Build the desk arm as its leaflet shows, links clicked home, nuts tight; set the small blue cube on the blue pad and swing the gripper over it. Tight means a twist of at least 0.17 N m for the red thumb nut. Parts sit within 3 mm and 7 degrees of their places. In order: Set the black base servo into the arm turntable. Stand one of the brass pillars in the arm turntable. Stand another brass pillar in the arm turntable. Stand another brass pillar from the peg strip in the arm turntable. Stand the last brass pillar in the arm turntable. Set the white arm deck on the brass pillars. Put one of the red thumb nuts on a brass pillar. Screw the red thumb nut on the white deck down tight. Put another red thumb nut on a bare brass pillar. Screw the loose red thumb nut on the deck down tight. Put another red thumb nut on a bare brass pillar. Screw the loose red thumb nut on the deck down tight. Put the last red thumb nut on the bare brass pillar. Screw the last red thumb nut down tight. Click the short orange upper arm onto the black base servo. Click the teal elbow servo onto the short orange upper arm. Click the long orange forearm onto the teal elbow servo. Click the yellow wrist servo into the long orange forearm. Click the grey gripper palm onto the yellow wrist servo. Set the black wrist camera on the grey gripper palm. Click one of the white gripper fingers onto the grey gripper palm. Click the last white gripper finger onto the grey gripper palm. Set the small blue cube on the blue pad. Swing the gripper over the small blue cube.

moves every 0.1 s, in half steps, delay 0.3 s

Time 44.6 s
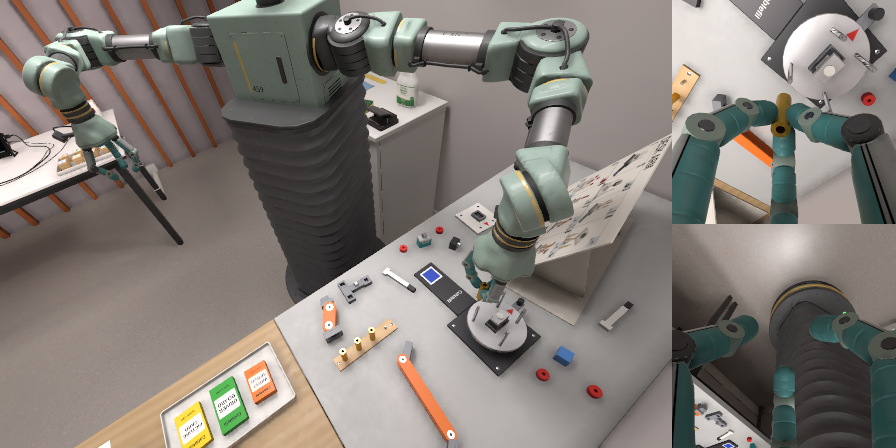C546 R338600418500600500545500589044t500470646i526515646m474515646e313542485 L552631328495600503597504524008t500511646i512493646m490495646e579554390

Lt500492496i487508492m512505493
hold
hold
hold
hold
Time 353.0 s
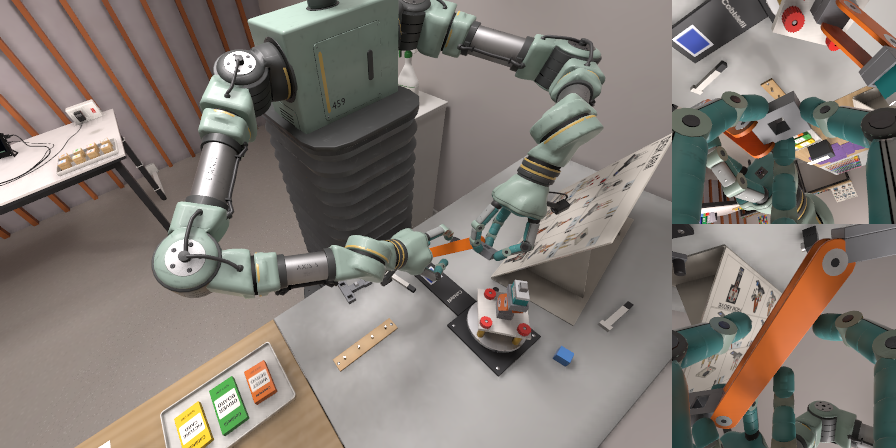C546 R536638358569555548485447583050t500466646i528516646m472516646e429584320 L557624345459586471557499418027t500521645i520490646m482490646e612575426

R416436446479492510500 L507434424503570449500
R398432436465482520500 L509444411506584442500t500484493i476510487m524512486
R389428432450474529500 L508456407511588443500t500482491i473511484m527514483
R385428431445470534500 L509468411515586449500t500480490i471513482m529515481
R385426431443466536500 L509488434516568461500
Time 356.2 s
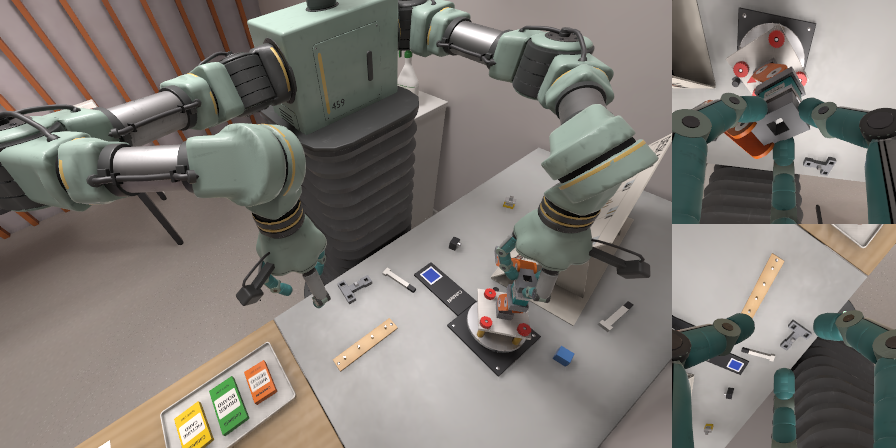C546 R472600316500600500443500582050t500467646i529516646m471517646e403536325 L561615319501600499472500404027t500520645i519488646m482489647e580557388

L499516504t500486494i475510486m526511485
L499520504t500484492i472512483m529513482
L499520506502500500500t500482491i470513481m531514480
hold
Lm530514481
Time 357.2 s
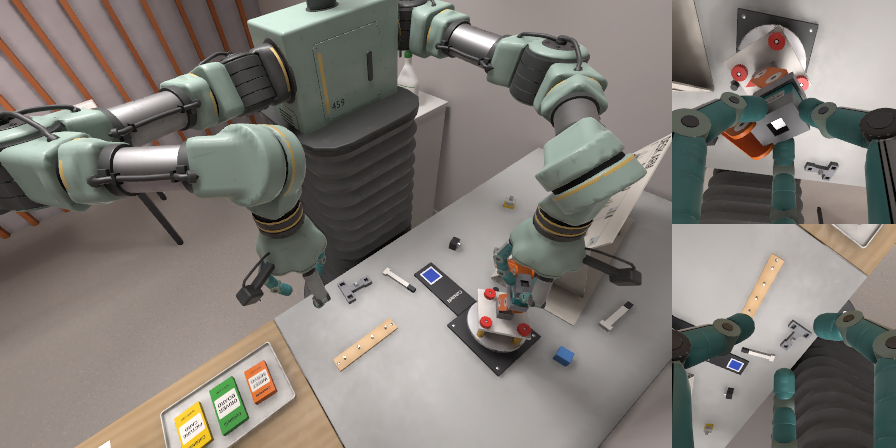C546 R472600316500600500443500582050t500467646i529516646m471517646e403536325 L561618319501600500472500404026t500520645i519489646m482490646e580559388

L499518506
L499524506
L499530506
Lt500473483i463521471m537522470
R502498500 L499526506
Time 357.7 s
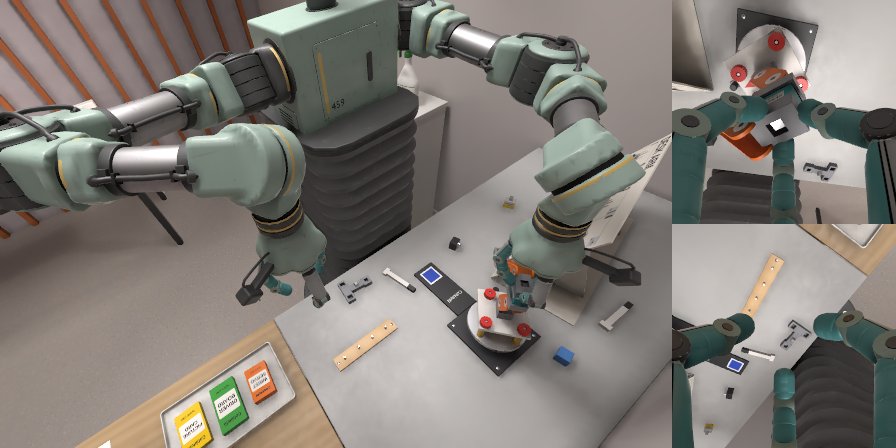C546 R472600316500600500443500582050t500467646i529516646m471517646e403535325 L561619319502600499473500404025t500519644i519489645m483490645e580560388

L499512506
L499496508
L499488508
L499486508
L499484508
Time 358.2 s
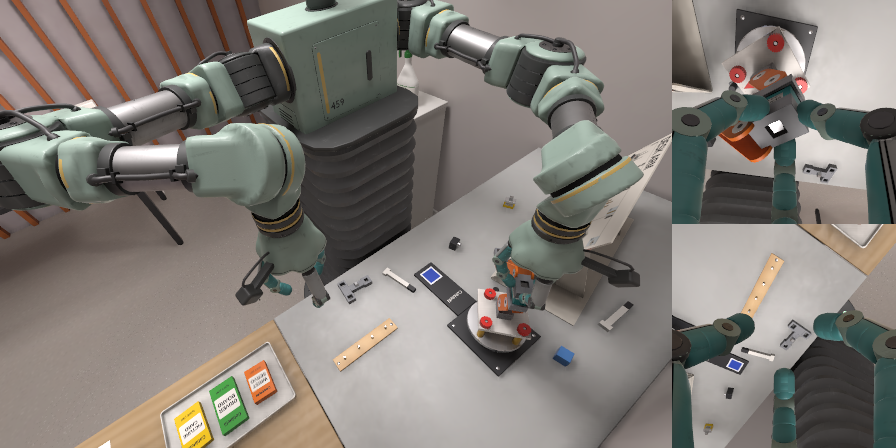C546 R472600316500600500443500582050t500467646i529516646m471517646e403536325 L561619319502600500473500404024t500519644i520491645m483491645e579560388

hold
hold
hold
Lt500479489i470515481m530516480
Lt500492497i489506495m511506495
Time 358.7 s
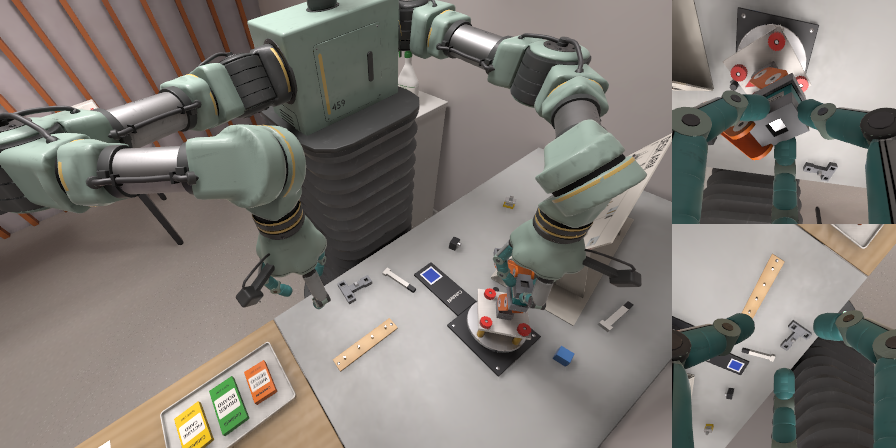C546 R472600316500600500443500582050t500467646i529516646m471517646e402536325 L561619319501600500473501404024t500519644i520491645m483491645e580560388

Lt500501500i501500500m499500500
L499488506t500502500i501499500m499499500
Lt500502499i502498499m498498499
Lt500502499i502498499m497498499
Li501498499
hold
L501494504t500499500i500499500
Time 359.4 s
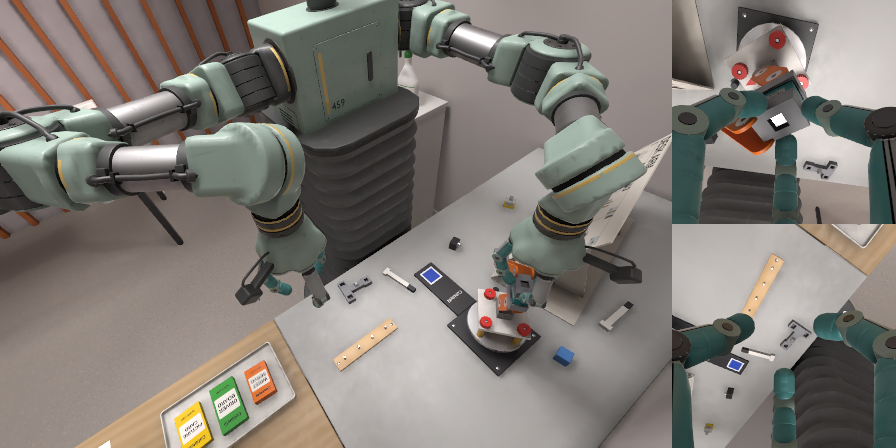C546 R472600316500600500443500582050t500467646i529516646m471517646e402535325 L561617320501600500473500404032t500524645i524490646m480490646e580559388

L501474504t500500501m498498500
L506454509498498500500t500502502i499498501m499497501e507468503
L530452533498488500500t500499500i494501499m506502499
L560468563500474500500t500501501i499499501m500499501
L589492590500464502500t500495499i494503498m506503498
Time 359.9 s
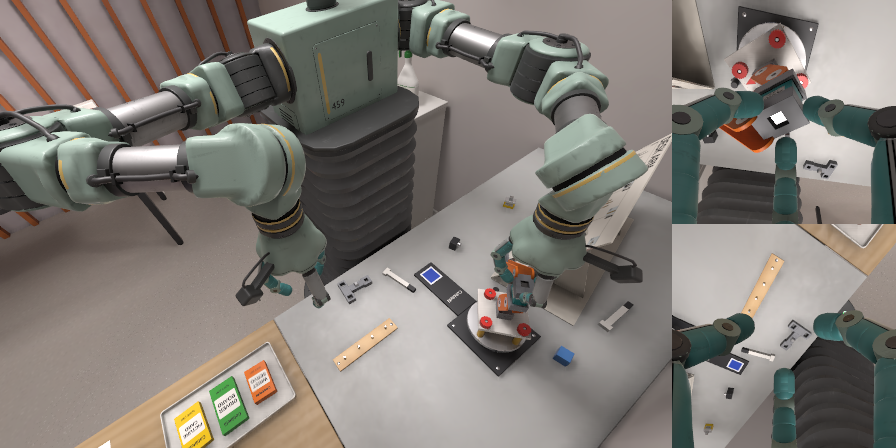C546 R472600316500600500443500582050t500467646i529516646m471517646e402536325 L561616320501600500473500404035t500525645i524488645m477488645e580557388

L604510608500456502500t500502501i502499501m497498501
L608516619500452502500
L601514627500450502500i503498502
L594506632500450500500
L584500636500450500500
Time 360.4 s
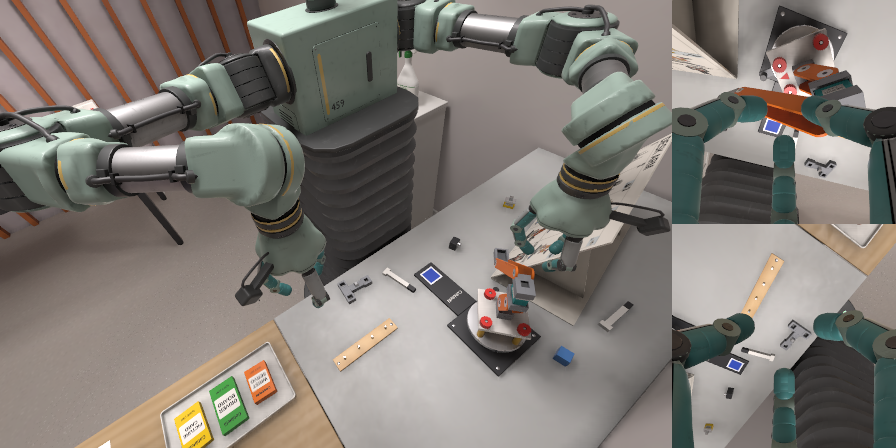C546 R472600316500600500443500582050t500467646i529516646m471517646e403536325 L576612335501600499495499400031t500524646i521488645m480489645e601554405

L579500643502450500500
L572506646502448502500
L566516649502448502500
L560528648500450502500
L549546644500452502500
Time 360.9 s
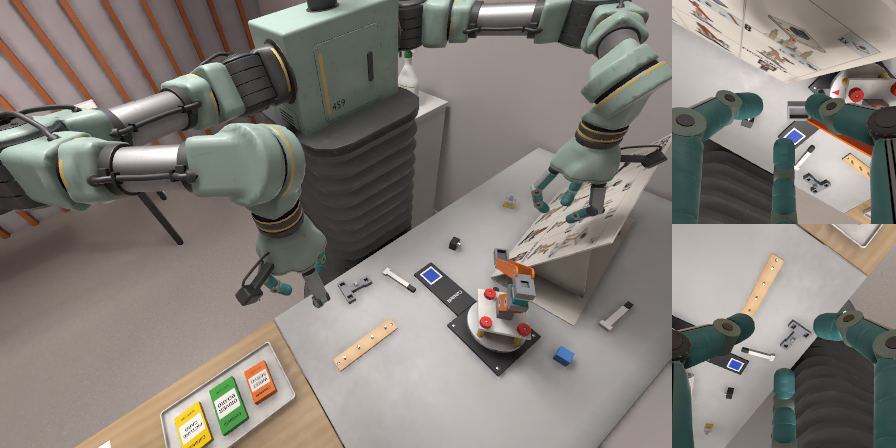C546 R472600316500600500443500582050t500467646i529516646m471517646e402536325 L595614364501600499532499405037t500527646i523487647m477487646e619552435

L540564639500456502500
L528586629502460502500
L520602618502464500500e500538604
L513614609502466500500
L508618604500468500500
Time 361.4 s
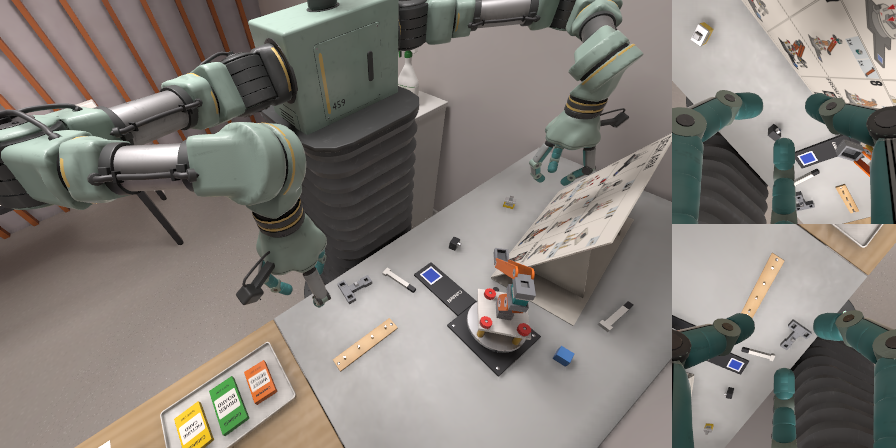C546 R472600316500600500443500582050t500467646i529516646m471517646e402536325 L607623395500600499564499423037t500527646i523487647m477487646e625557466

L506612596500472500500
L505600586500476500500
L504580568500482500500
L503558550500486500500
L501532528
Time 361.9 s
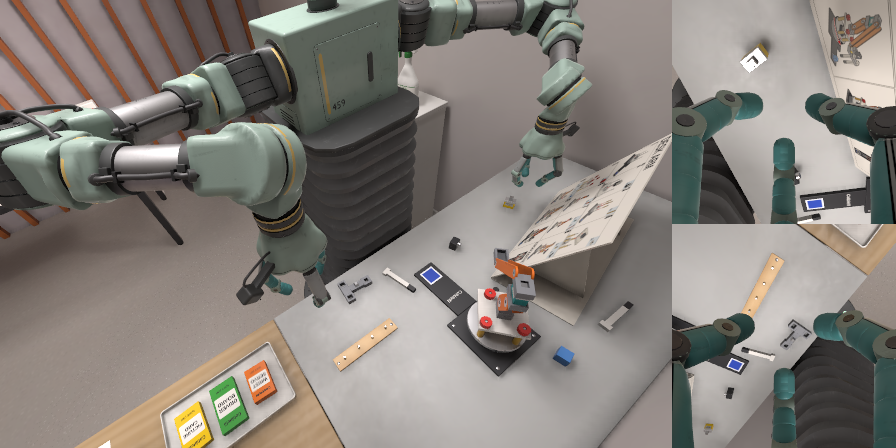C546 R472600316500600500443500582050t500467646i529516646m471517646e402536325 L609648418500600500581500441037t500527646i523487647m477487646e622565484

hold
hold
hold
hold
L498496502
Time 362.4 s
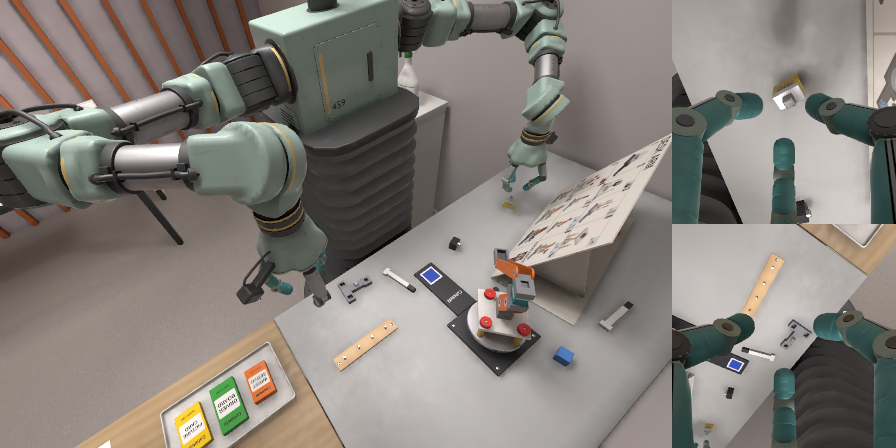C546 R472600316500600500443500582050t500467646i529516646m471517646e403536325 L609658426500600500585500448037t500527646i523487647m477487646e621568488

L498506498
L497524492
L496542489
L498552488
L499552492
L497548496498500498500
L498536500t500496500i495503500m504502500
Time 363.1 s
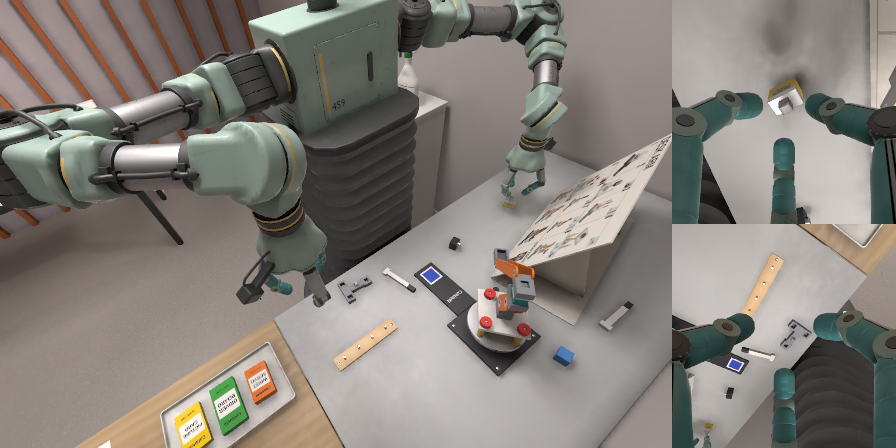C546 R472600316500600500443500582050t500467646i529516646m471517646e403536325 L609664424500600500585500448037t500527646i523487647m477487646e621571485

L498520502
Lt500496500i495503500
Lt500496500i495503499m504502500
Lt500496500i495503499m504502500
Lt500496500i495502500m504502500
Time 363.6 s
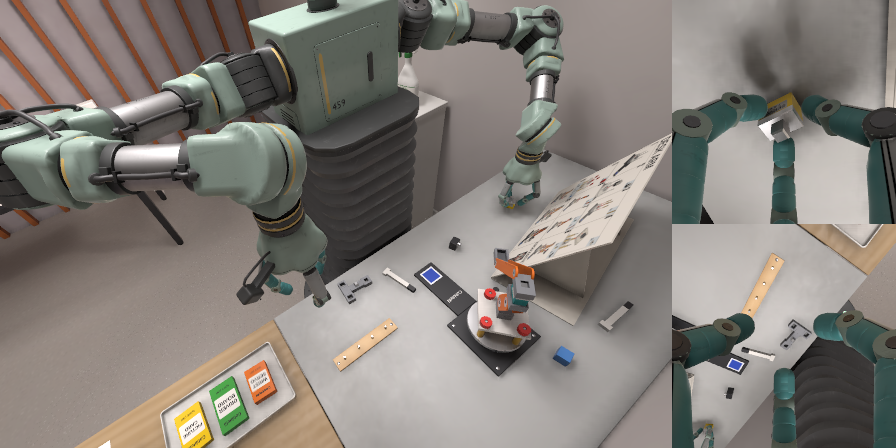C546 R472600316500600500443500582050t500467646i529516646m471517646e402536325 L609671424500600500585499448028t500523646i519489647m481489646e621575482

Lt500496500i496502500m504502500
Lt500499500i499500500m501501500
Lt500495498i493504496m507504497
Lt500491495i487507492m513508492
Lt500488494i484509490m517509490
Lm516508491
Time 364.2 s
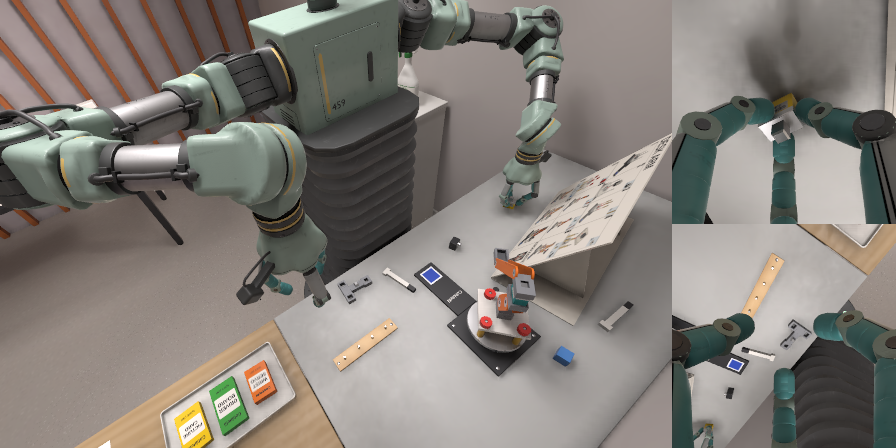C546 R472600316500600500443500582050t500467646i529516646m471517646e403536325 L609671424501600500585499448020t500519647i515492647m484491647e621575482

hold
Li485507492
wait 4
L498498498
hold
hold
hold
L498476500
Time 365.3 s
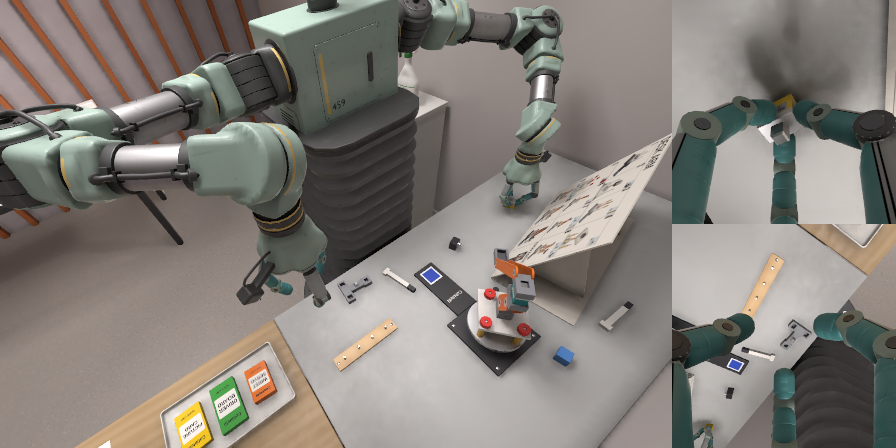C546 R472600316500600500443500582050t500467646i529516646m471517646e403536325 L609671423501600500585499448017t500517646i514493646m485492646e621575482

L495454497500498500500
L484432476500480500500
L469424451500458500500
L449426417500432500500
L437432395500416500500
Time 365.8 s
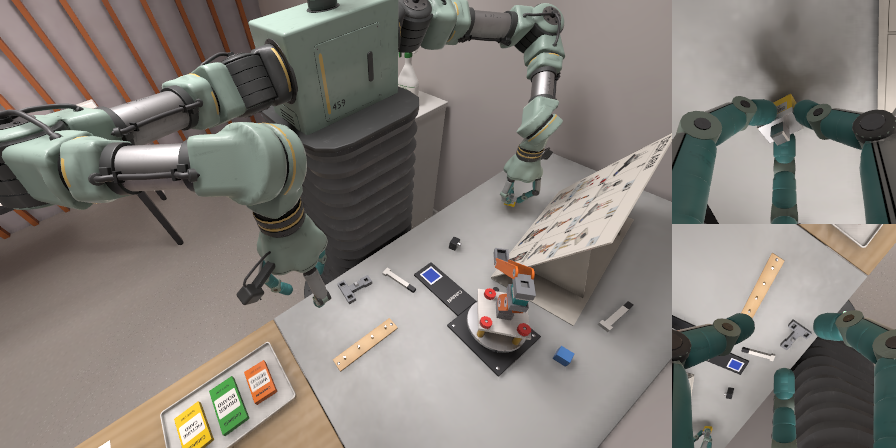C546 R472600316500600500443500582050t500467646i529516646m471517646e403536325 L609666422501600499587499450017t500517646i514493646m485492646e621572483

L431436382500404500500e504490367
L428438378500400500500i484506492m516506492e498480360
L428438378500398500500
L429440380498400500500
L429440382498400500500
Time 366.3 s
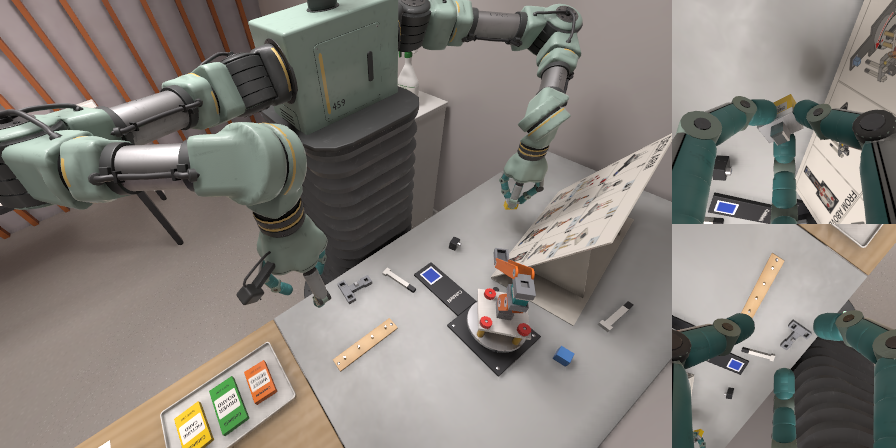C546 R472600316500600500443500582050t500467646i529516646m471517646e403535325 L597651400501600500600499508017t500517645i514493646m485492646e623570462

L429438382498400500500
L429438380498400500500
L431442384498402500500
L438460397498414500500
L449482417498428500500
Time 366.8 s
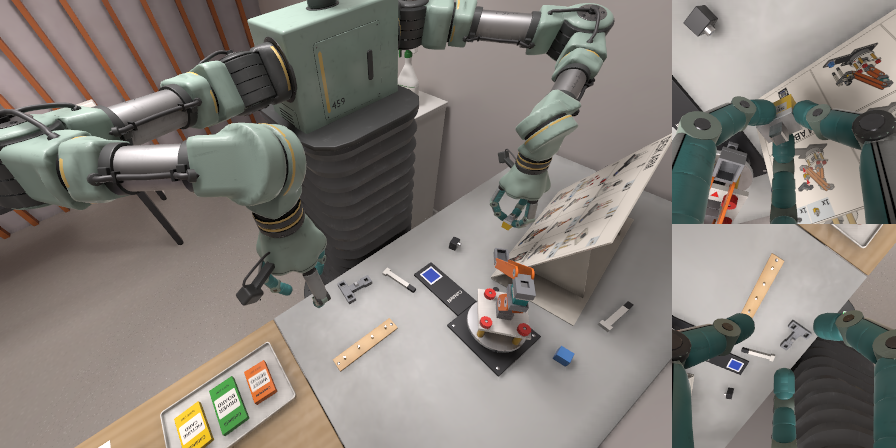C546 R472600316500600500443500582050t500467646i529516646m471517646e402535325 L582638374501600500568499574017t500516645i514492646m485491646e617562431

L469512451498454500500
L486530478
L500530498
hold
hold
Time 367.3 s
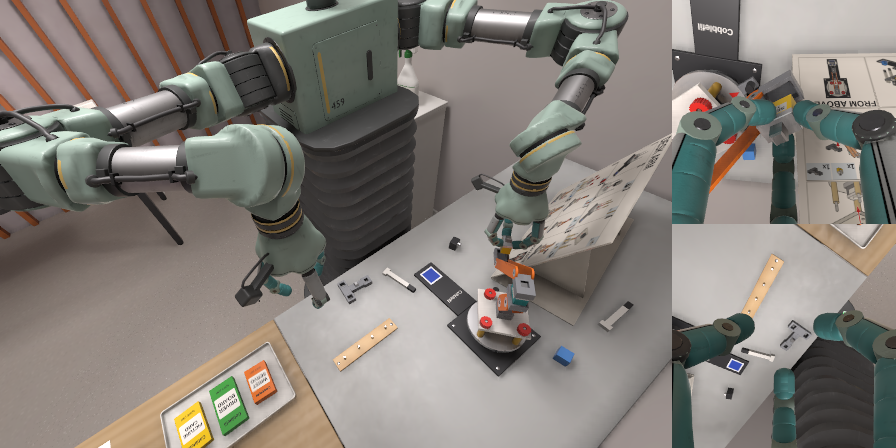C546 R472600316500600500443500582050t500467646i529516646m471517646e402535325 L572636357502600500526500597017t500516645i514492646m485491646e608558414

hold
hold
L501500506498502502500
L502504510496502503500
L504508510496502503500
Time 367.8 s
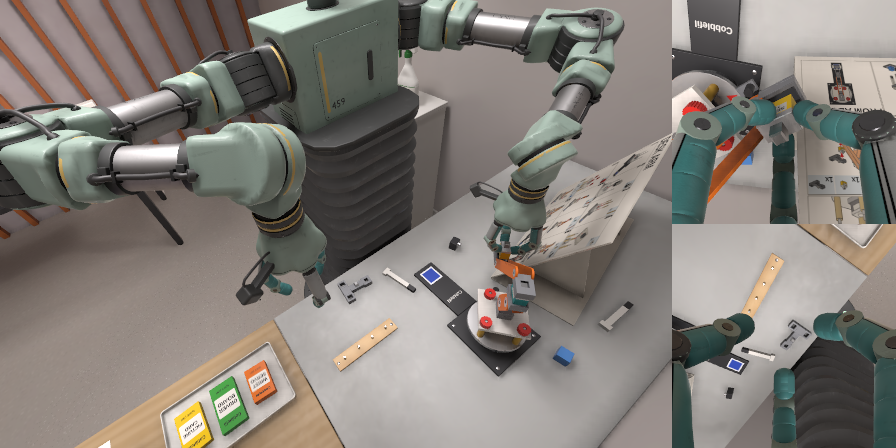C546 R472600316500600500443500582050t500467646i529516646m471517646e402535325 L572638357501600499526500597017t500516645i514492646m485491646e608559414

L503508506
L501510504
L500512502t500491496i483506491
L498516502
L501516504
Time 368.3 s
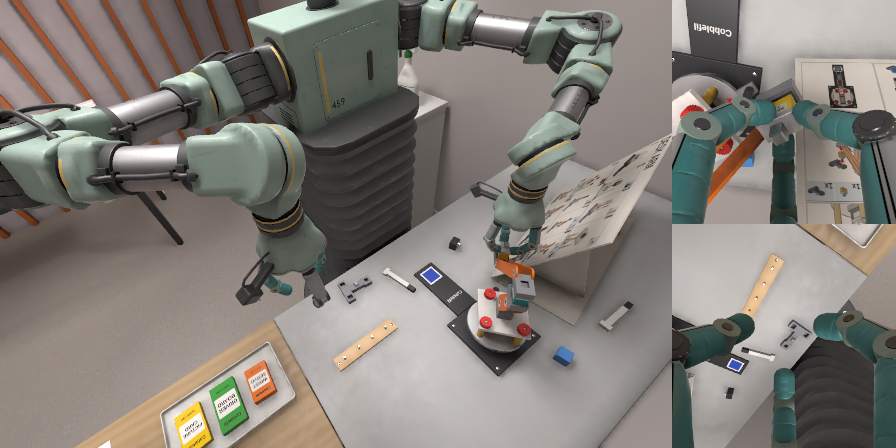C546 R472600316500600500443500582050t500467646i529516646m471517646e402535325 L573640357500600498527502596017t500516645i514492646m485491646e609561416

L501512504
hold
hold
L501510504t500488494i479509488m521509488
L501520504t500478487i469515476m531515477
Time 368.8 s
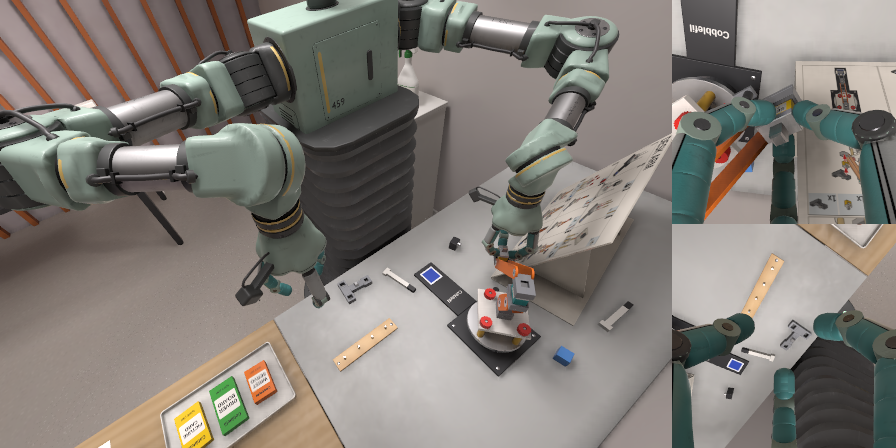C546 R472600316500600500443500582050t500467646i529516646m471517646e402535325 L572643357500600498527502596017t500516645i513492646m485491646e609563416

L501526504t500473483i463519468m537519469
L501530504t500474483
Lt500473482i465520469m535520470
L501522504
L501508504i465519470
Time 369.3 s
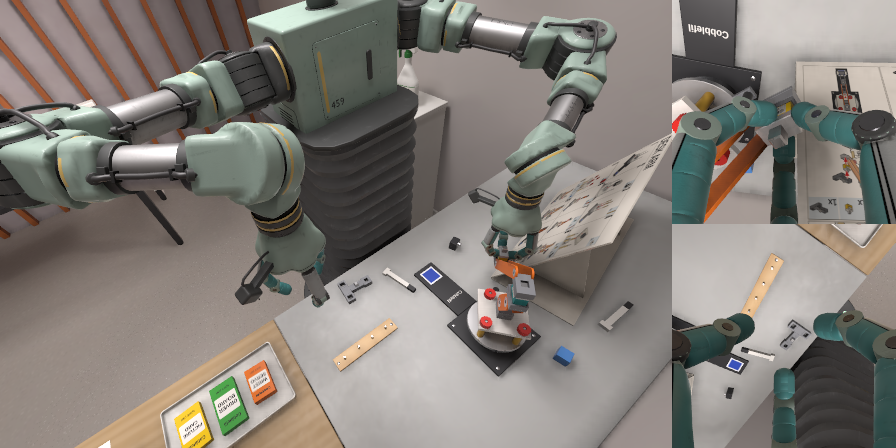C546 R472600316500600500443500582050t500467646i529516646m471517646e403535325 L573644357500600497527503596014t500515644i513493644m486492645e608565416

L501492504
L501486504
L500484502
L498484502
Li465520469m535512473
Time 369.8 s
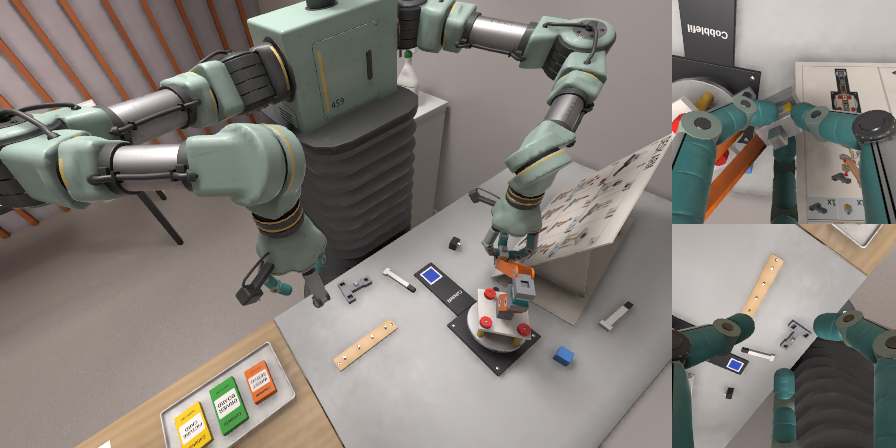C546 R472600316500600500443500582050t500467646i529516646m471517646e403535325 L573644358500600498527502596013t500514644i513494644m486494644e609564416

Li465516470
Lt500476484i465512472m536511472
hold
Lt500482488i471509480m528512480
Lt500494497i489503495m511504495
Lt500501500i501500500m499500500
Lt500502500i502499500m499499500
Lt500502499i502498499m498498499
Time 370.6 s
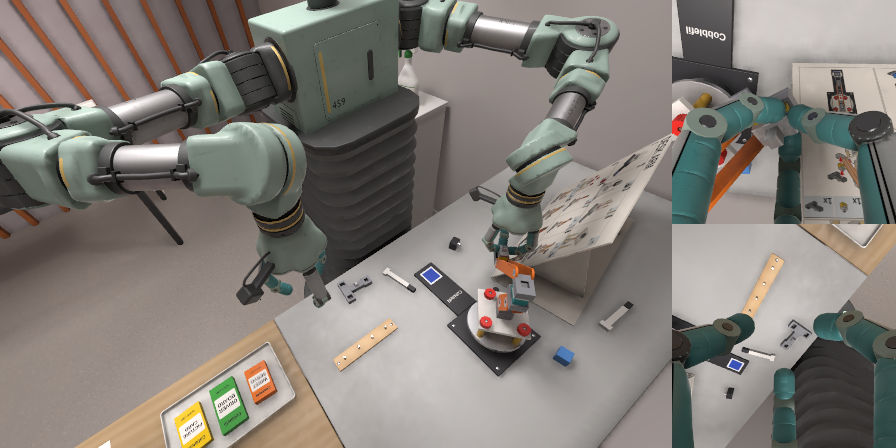C546 R472600316500600500443500582050t500467646i529516646m471517646e402535325 L573643358500600498527502596010t500512643i513500644m486498644e609563416

Lt500501499i502498499m498498499
hold
hold
L500494502
L500476502t500499499
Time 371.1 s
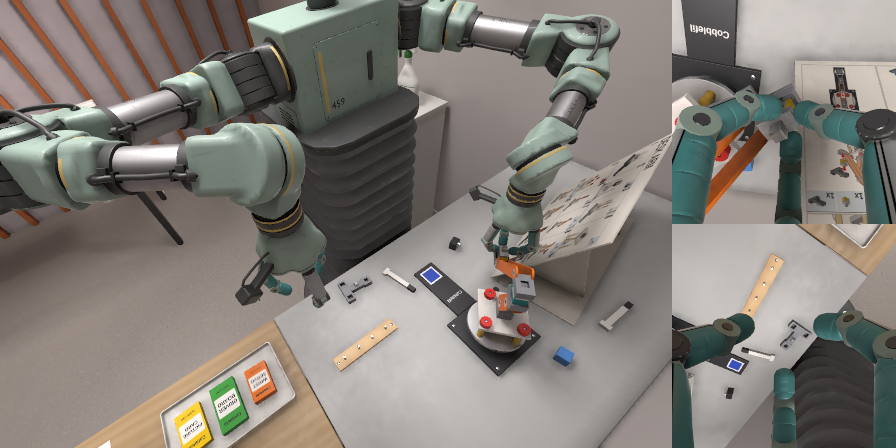C546 R472600316500600500443500582050t500467646i529516646m471517646e402535325 L572642357500600498527502596019t500517644i516498643m482496644e609563416

L497454505500504500500t500504500i505495501m497496501
L479444506500522500500t500512501i509491502m493492502
L455448510500546500500t500511502i508490502m493492502
L426464509500576498500t500508502i505492502m495493502
L406478510500598498500
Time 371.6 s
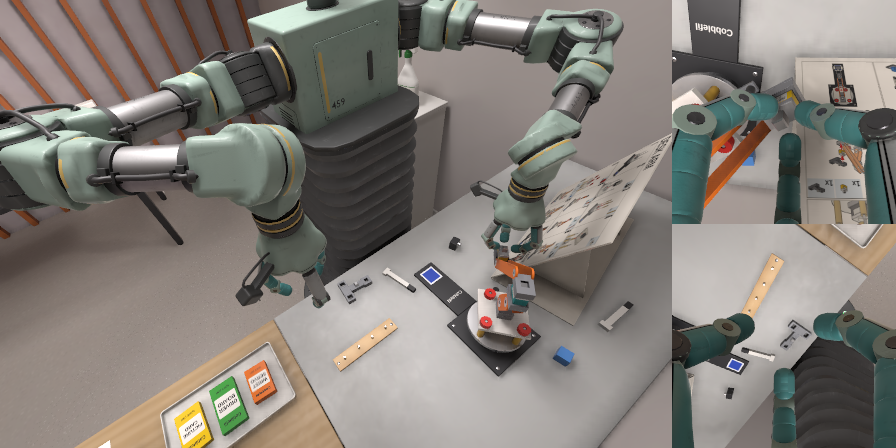C546 R472600316500600500443500582050t500467646i529516646m471517646e402535325 L572636358500600498530502595028t500522644i521494644m479492645e609559416

L394488510502610498500t500502501
L391490513502612498500
L391488513502612498500i501499500
L391490513500614498500
L393494512500614500500e438532446
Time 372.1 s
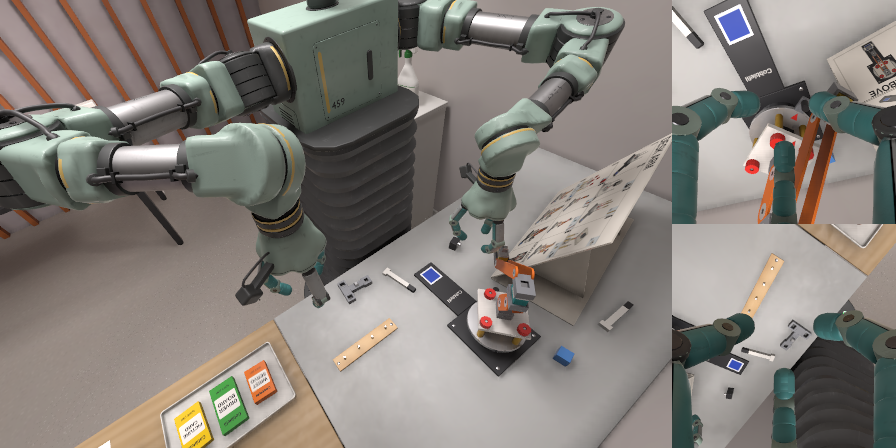C546 R472600316500600500443500582050t500467646i529516646m471517646e402535325 L552632359500600498584501554043t500530646i526486646m474485647e603558407

L393500512502614500500e434536446
L393508512502612500500e426546448
L391518513500612500500
L390532511500612500500
L392548510500612500500
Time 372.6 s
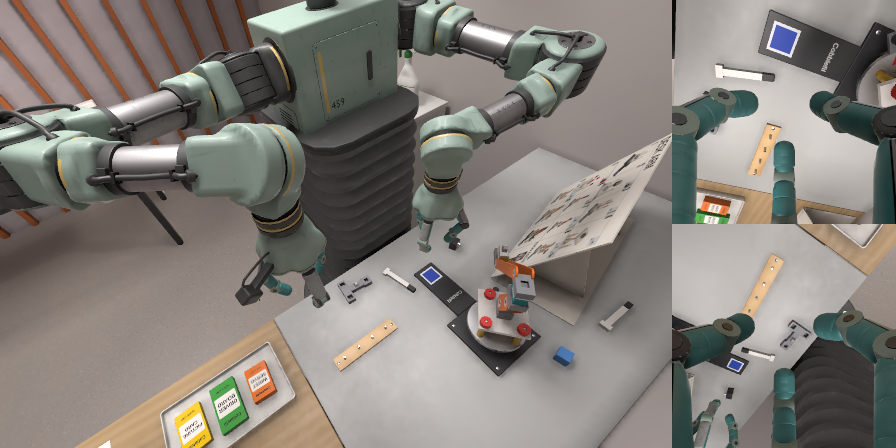C546 R472600316500600500443500582050t500467646i529516646m471517646e403535325 L529631361500600499596500472044t500530646i526485646m474485647e589563395

L396574512500610500500
L401596513500604500500e409612491
L411604511500596500500e411616503
L420598510500584500500e417606512
L439578509498566500500
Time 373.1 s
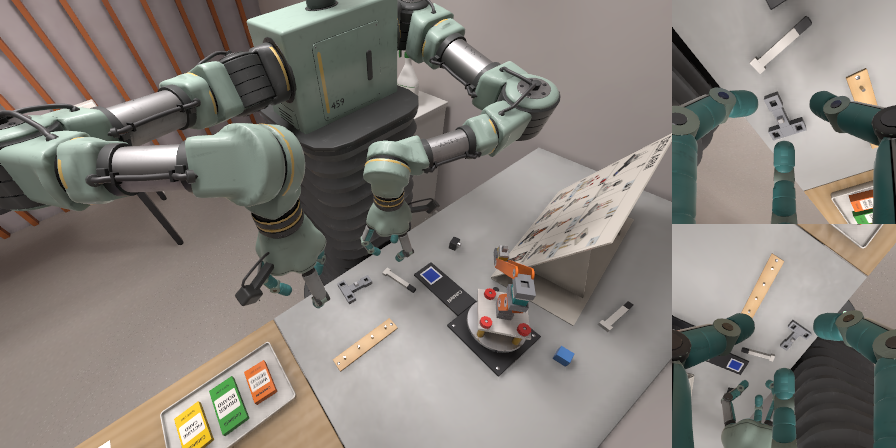C546 R472600316500600500443500582050t500467646i529516646m471517646e403535325 L506644362500600500544500410044t500530646i526485646m474485647e571580387

L455556508498548500500
L477532506498528500500
hold
L498502502
hold
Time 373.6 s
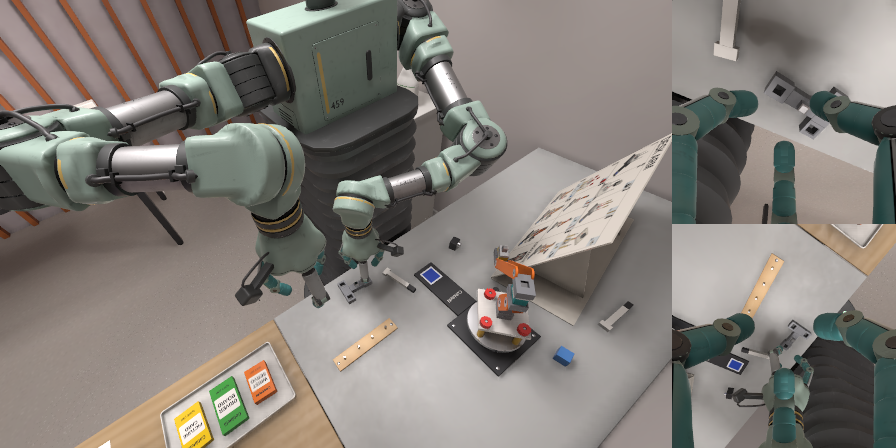C546 R472600316500600500443500582050t500467646i529516646m471517646e403535325 L492660363500600501498501400044t500530646i526485646m474485647e557596389

hold
L501516506
L503534508498502500500
L506550509
L505552507
L505550505
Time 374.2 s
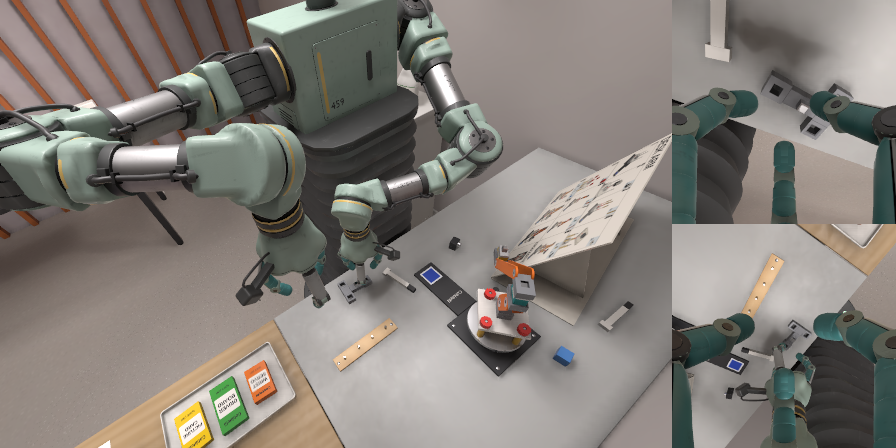C546 R472600316500600500443500582050t500467646i529516646m471517646e403535325 L492662363500600500497500400044t500530646i526485646m474485647e557598391

L503544504t500496500i497501500m504502500
L501528504i496502500
Lt500496500m504502500
Lt500496500i496502500m504502500
L500498502t500496500i496502500m504502500
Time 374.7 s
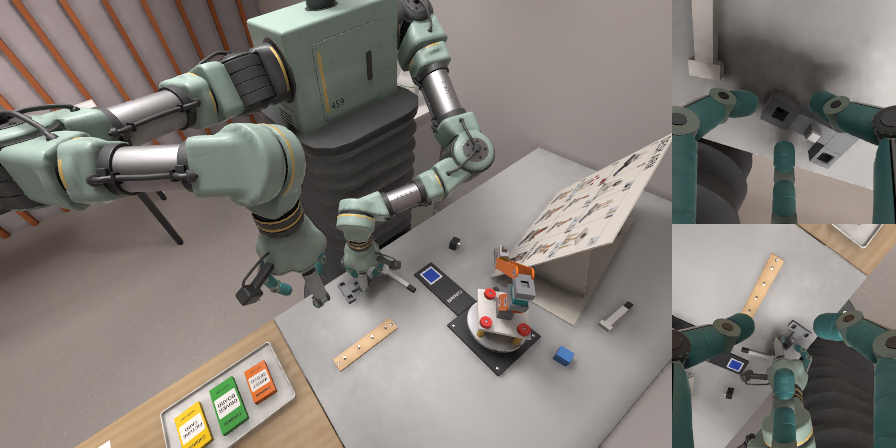C546 R472600316500600500443500582050t500467646i529516646m471517646e403535325 L493674364500600500496500400041t500528646i525485646m476486647e555605395

Lt500496500m504502500
Lt500496500i496502500m504503500
Lt500496500i496502500m504503500
Lt500499500i500501500m501501500
Lt500494498i493504497m508505496
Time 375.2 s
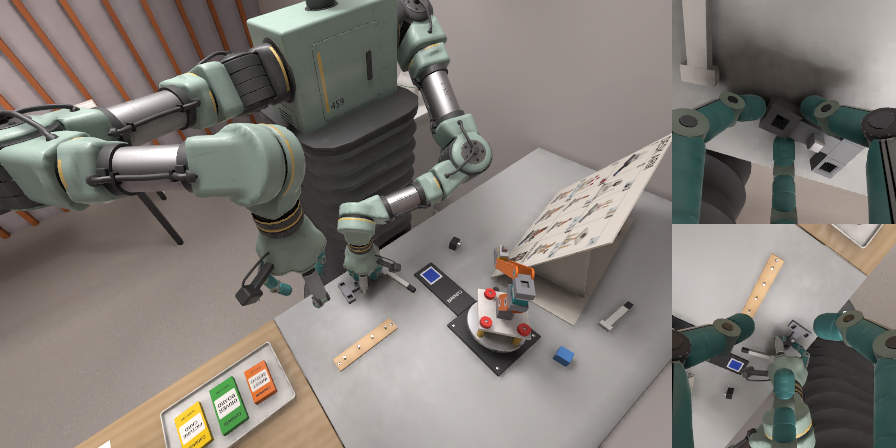C546 R472600316500600500443500582050t500467646i529516646m471517646e403535325 L493675364500600500496500400028t500522646i520488646m481489647e555606395

Lt500488494i485509492m516509491
Lt500484492i480511489m521512488
Lm520512488
Lt500490496i488507494m513509493
hold
hold
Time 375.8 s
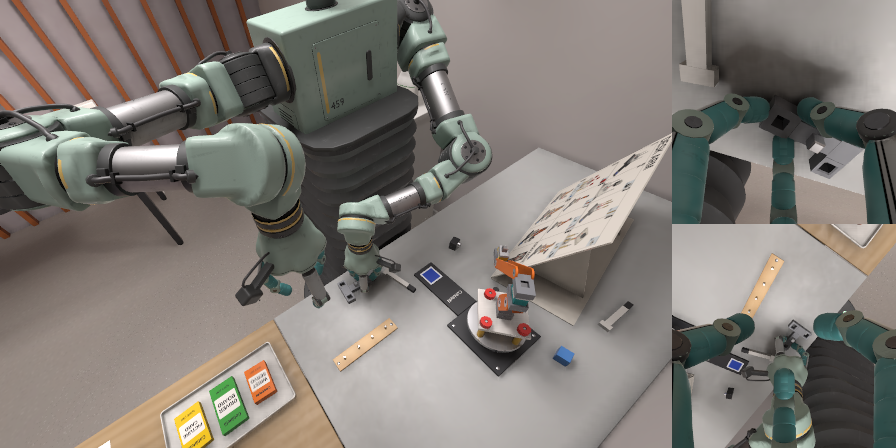C546 R472600316500600500443500582050t500467646i529516646m471517646e403535325 L493675364500600500496500400023t500520646i517490646m484489646e555606395

Li488506494
hold
L503496504
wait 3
L501476504m513510492
L503452504500496500500
L518436509500476500500
L535434516500452500500
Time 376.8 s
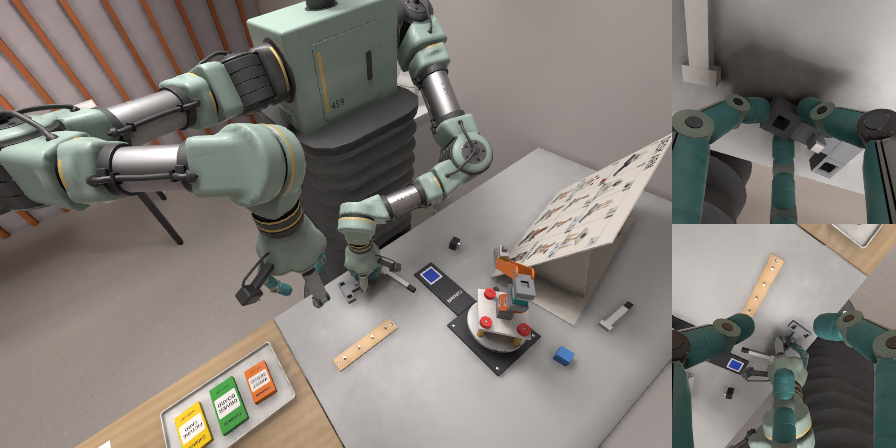C546 R472600316500600500443500582050t500467646i529516646m471517646e403535325 L493674364500600500496500400024t500520646i517490646m483490646e556605395

L559442526500424500500e567464503
L573450534500402502500t500488494m514510492
L583458536500390502500t500487494i486508493m516511491
L585460534502384500500t500485492i484509491m518513489
L584460528502384500500i483510491m519513489
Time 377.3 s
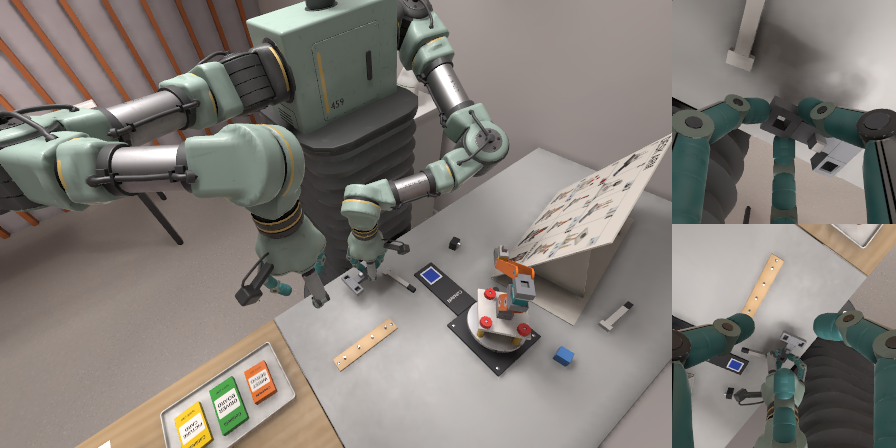C546 R472600316500600500443500582050t500467646i529516646m471517646e403535325 L500662367500600499526499403024t500520646i517490646m483490646e567597394

L581458523502384500500e575454524
L582458516502386500500t500485493i484509491m519513488e574454528
L581458510502386500500e570454531
L582460506502384500500
L582460502500384500500
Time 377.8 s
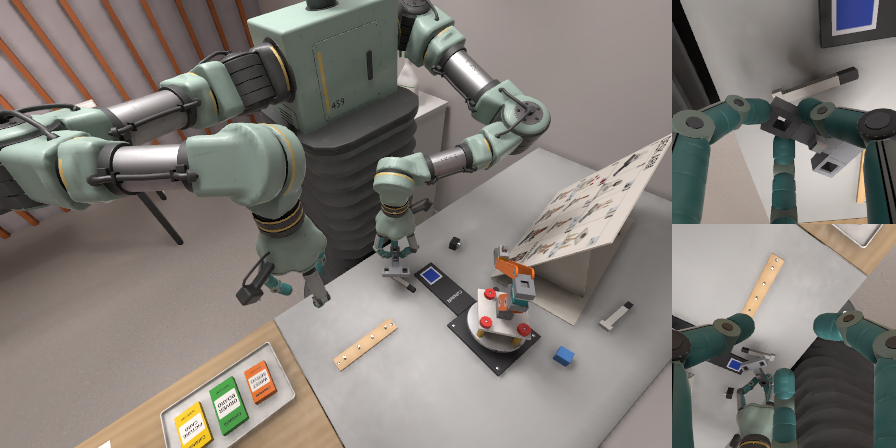C546 R472600316500600500443500582050t500467646i529516646m471517646e403535325 L518654373500600500590500457023t500520646i516490645m483490646e584587399

L581460496500384500500
L580458494500386500500
L580458490502386500500e546450533
L579458486502386498500
L578458480502384498500
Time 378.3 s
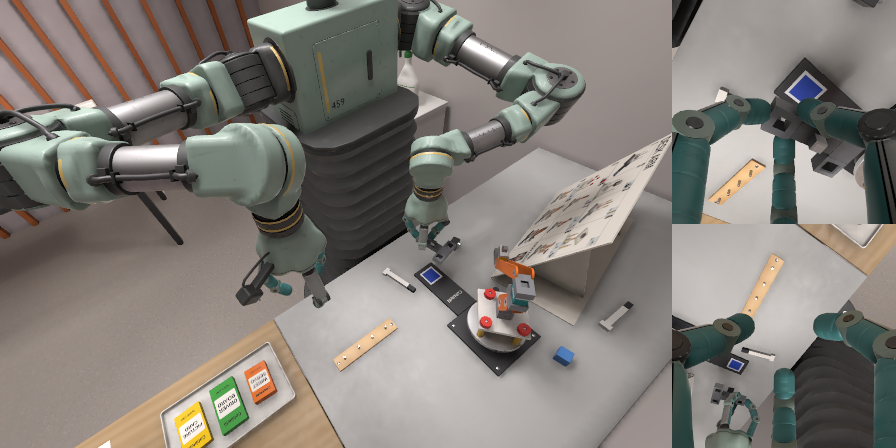C546 R472600316500600500443500582050t500467646i529516646m471517646e403535325 L535646374500600500591500541023t500520646i516490645m483490646e598575406

L577458477500384498500
L578458470500384498500
L577460466500386498500
L576458458500386498500i485509492m518514488e515456514
L575460455500386498500
